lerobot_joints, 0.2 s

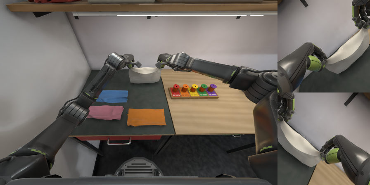R joints 89 39 -96 87 -140 40 -120, 677 -144 1027, 38 9 -92, 89 22 39, 0, tips 15 42 123, 21 56 125, 4 56 125, -13 50 122, -28 53 109. L joints 55 12 -40 83 17 -65 28, 674 48 1026, 37 -9 -92, -90 22 -38, 0, tips 15 -43 122, 21 -56 125, 4 -56 124, -13 -53 122, -28 -55 109. Torso joints 448. Base. Head 0 49. Camera 103 -1 1414, 66 0 -75, 0 -100 0
{"right_j1.pos": 89.0, "right_j2.pos": 38.8, "right_j3.pos": -95.5, "right_j4.pos": 86.8, "right_j5.pos": -140.0, "right_j6.pos": 39.9, "right_j7.pos": -119.6, "right_grip.pos": 0, "right_thumb_x.pos": 15.5, "right_thumb_y.pos": 41.8, "right_thumb_z.pos": 123.2, "right_index_x.pos": 21.2, "right_index_y.pos": 55.7, "right_index_z.pos": 125.2, "right_middle_x.pos": 3.5, "right_middle_y.pos": 56.4, "right_middle_z.pos": 124.9, "right_ring_x.pos": -12.5, "right_ring_y.pos": 50.5, "right_ring_z.pos": 121.6, "right_little_x.pos": -27.9, "right_little_y.pos": 52.7, "right_little_z.pos": 109.3, "left_j1.pos": 55.0, "left_j2.pos": 12.0, "left_j3.pos": -39.6, "left_j4.pos": 83.1, "left_j5.pos": 17.4, "left_j6.pos": -65.3, "left_j7.pos": 27.8, "left_grip.pos": 0, "left_thumb_x.pos": 15.4, "left_thumb_y.pos": -43.1, "left_thumb_z.pos": 122.2, "left_index_x.pos": 20.9, "left_index_y.pos": -56.2, "left_index_z.pos": 124.7, "left_middle_x.pos": 3.9, "left_middle_y.pos": -55.9, "left_middle_z.pos": 124.1, "left_ring_x.pos": -12.6, "left_ring_y.pos": -53.1, "left_ring_z.pos": 121.8, "left_little_x.pos": -28.0, "left_little_y.pos": -54.6, "left_little_z.pos": 109.4, "t1.pos": 448.3, "forward.pos": 0.0, "left.pos": 0.0, "turn_left.pos": 0.0, "pan.pos": -0.1, "tilt.pos": 48.7}

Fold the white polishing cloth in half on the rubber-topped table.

{"right_j1.pos": 90.2, "right_j2.pos": 41.1, "right_j3.pos": -95.0, "right_j4.pos": 91.6, "right_j5.pos": -140.5, "right_j6.pos": 42.3, "right_j7.pos": -118.4, "right_grip.pos": 0, "right_thumb_x.pos": 16.6, "right_thumb_y.pos": 52.4, "right_thumb_z.pos": 119.3, "right_index_x.pos": 20.6, "right_index_y.pos": 47.9, "right_index_z.pos": 122.2, "right_middle_x.pos": 4.0, "right_middle_y.pos": 53.1, "right_middle_z.pos": 123.9, "right_ring_x.pos": -12.6, "right_ring_y.pos": 50.4, "right_ring_z.pos": 121.6, "right_little_x.pos": -27.9, "right_little_y.pos": 52.6, "right_little_z.pos": 109.4, "left_j1.pos": 55.0, "left_j2.pos": 13.5, "left_j3.pos": -40.4, "left_j4.pos": 88.1, "left_j5.pos": 17.2, "left_j6.pos": -68.2, "left_j7.pos": 29.9, "left_grip.pos": 0, "left_thumb_x.pos": 16.6, "left_thumb_y.pos": -51.1, "left_thumb_z.pos": 119.2, "left_index_x.pos": 20.5, "left_index_y.pos": -50.3, "left_index_z.pos": 122.7, "left_middle_x.pos": 4.1, "left_middle_y.pos": -54.8, "left_middle_z.pos": 123.9, "left_ring_x.pos": -12.6, "left_ring_y.pos": -53.5, "left_ring_z.pos": 121.8, "left_little_x.pos": -27.9, "left_little_y.pos": -54.5, "left_little_z.pos": 109.4, "t1.pos": 447.7, "forward.pos": -0.2, "left.pos": 0.1, "turn_left.pos": 0.0, "pan.pos": -0.1, "tilt.pos": 48.7}
